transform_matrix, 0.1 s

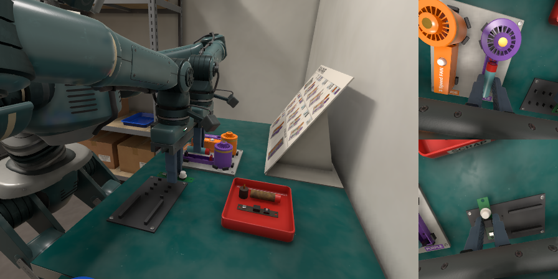R 348 -69 852, 0 0 -100, -1 -100 0, 17. L 353 89 853, 0 -1 -100, 0 -100 1, 16. Base. Camera 529 -477 1114, -23 90 -37, 96 27 4
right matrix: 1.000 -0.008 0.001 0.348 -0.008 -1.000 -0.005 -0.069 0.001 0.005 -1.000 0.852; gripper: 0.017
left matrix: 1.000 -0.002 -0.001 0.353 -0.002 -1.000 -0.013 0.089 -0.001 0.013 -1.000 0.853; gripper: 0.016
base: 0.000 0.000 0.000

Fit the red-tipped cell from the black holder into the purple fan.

right gripper: 0.013
left matrix: 1.000 -0.003 0.000 0.353 -0.003 -1.000 -0.013 0.089 0.000 0.013 -1.000 0.843; gripper: 0.009
